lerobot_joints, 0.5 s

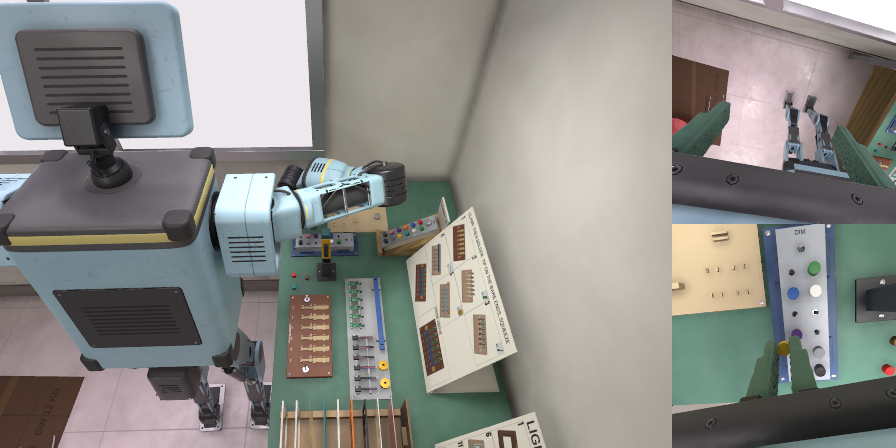R joints 85 68 -110 127 -123 80 -30, 303 -358 82, 3 -25 -97, -99 -12 0, 13. L joints -18 146 38 97 137 -83 36, 418 261 475, 0 0 -100, 0 -100 0, 110. Torso joints 513. Base. Camera -574 -401 1146, 63 -2 -77, -3 -100 0
{"right_j1.pos": 85.0, "right_j2.pos": 67.9, "right_j3.pos": -109.7, "right_j4.pos": 127.2, "right_j5.pos": -122.8, "right_j6.pos": 80.4, "right_j7.pos": -29.7, "right_grip.pos": 12, "left_j1.pos": -17.6, "left_j2.pos": 145.6, "left_j3.pos": 38.3, "left_j4.pos": 97.3, "left_j5.pos": 137.4, "left_j6.pos": -82.5, "left_j7.pos": 35.9, "left_grip.pos": 100, "t1.pos": 512.8, "forward.pos": 0.0, "left.pos": 0.0, "turn_left.pos": 0.0}

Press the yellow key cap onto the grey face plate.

{"right_j1.pos": 81.3, "right_j2.pos": 70.4, "right_j3.pos": -110.6, "right_j4.pos": 131.9, "right_j5.pos": -126.4, "right_j6.pos": 82.0, "right_j7.pos": -19.3, "right_grip.pos": 0, "left_j1.pos": -17.6, "left_j2.pos": 145.6, "left_j3.pos": 38.3, "left_j4.pos": 97.3, "left_j5.pos": 137.4, "left_j6.pos": -82.5, "left_j7.pos": 35.9, "left_grip.pos": 100, "t1.pos": 512.7, "forward.pos": 0.1, "left.pos": 0.0, "turn_left.pos": 0.0}
